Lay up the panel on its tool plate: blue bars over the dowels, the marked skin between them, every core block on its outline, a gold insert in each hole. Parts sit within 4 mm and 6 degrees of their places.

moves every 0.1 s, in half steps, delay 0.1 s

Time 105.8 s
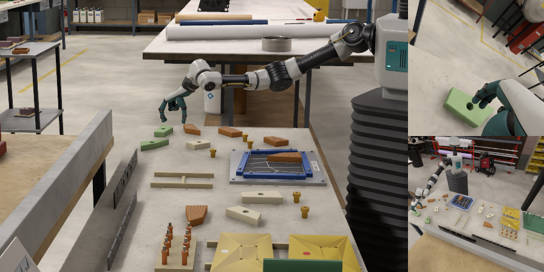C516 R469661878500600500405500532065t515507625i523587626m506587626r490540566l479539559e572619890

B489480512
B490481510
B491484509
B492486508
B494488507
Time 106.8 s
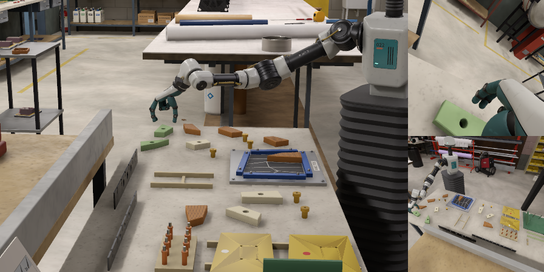C516 R461661880500600500404500527065t515507625i523587626m506587626r490540566l479539559e563619898

hold
hold
hold
hold
R501516509
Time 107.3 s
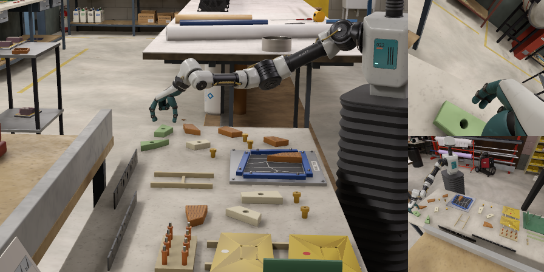C516 R461661879500600500404500527065t515507625i523587626m506587626r490540566l479539559e563619898

R499534513
R500546510
R502538503
R504522499
hold
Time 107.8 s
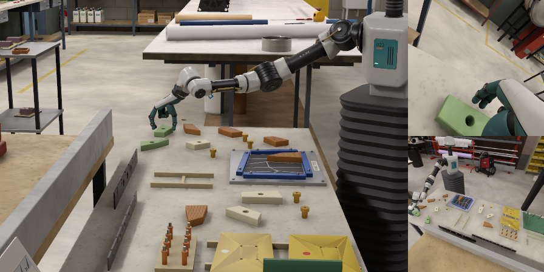C516 R461670881500600500404500527065t515507625i523587626m506587626r490540566l479539559e564621895

hold
Rt500504500i500496500m500495500
hold
Rt500504500i500496500m500495500
Rt500504500i500496500m500495500
R506496501i500496500m500495500
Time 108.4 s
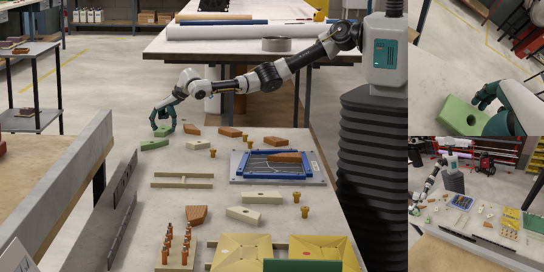C516 R460670881500600500404500527056t515511625i523583626m506581626r490540566l479539559e564621895

Rt500504500i500496500m500494500
Rt500504500i500495500m500494500
Rt500499500i500495500m500500499
Ri500494500
Ri500494500
